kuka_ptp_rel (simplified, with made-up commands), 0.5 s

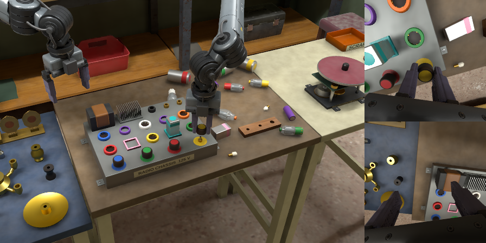R joints -34 30 -34 124 -13 -80 40, 136 -150 199, 0 0 -100, -29 96 0, 94. L joints 9 27 -43 82 -55 -58 63, 331 176 98, 0 0 -100, 52 86 0, 29. Torso joints 723. Base. Camera 1128 -274 880, -69 34 -64, 42 91 2

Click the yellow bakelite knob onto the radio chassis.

R: PTP_REL {A1 -0.09, A2 -0.07, A3 0.22, A4 0.02, A5 -0.08, A6 0.00, A7 -0.12}
L: PTP_REL {A1 1.08, A2 -1.20, A3 -0.88, A4 -2.30, A5 1.59, A6 0.38, A7 -1.35}
L: GRIP(0.0)
